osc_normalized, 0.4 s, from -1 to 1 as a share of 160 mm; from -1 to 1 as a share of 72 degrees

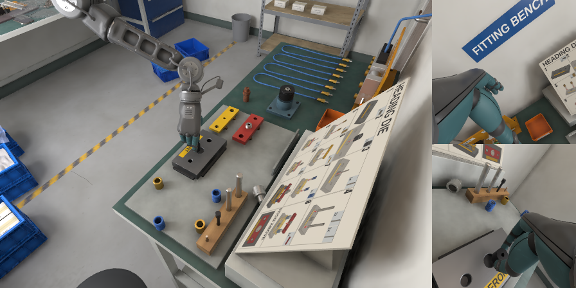R 206 -402 71, -1 -1 -100, 46 -89 0, 10, tips 16 29 124, 15 63 126, 7 45 63, -10 42 56. L 456 -57 496, 0 0 -100, -100 0 0, 96, tips 15 12 123, 21 -106 124, 4 -106 125, -13 -107 122. Camera 571 -803 658, -39 55 -74, 83 56 -3

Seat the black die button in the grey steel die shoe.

[-0.029, 0.013, -0.008, 0.000, -0.002, 0.025, 1.00, 0.000, 0.000, 0.000, 0.000, 0.000, 0.000, 0.000, 0.000, 0.000, 0.000, 0.000, 0.000, 0.000, 0.000, 0.000, 0.000, 0.000, 0.000, -1.00, 0.000, 0.000, 0.000, 0.000, 0.000, 0.000, 0.000, 0.000, 0.000, 0.000, 0.000, 0.000]
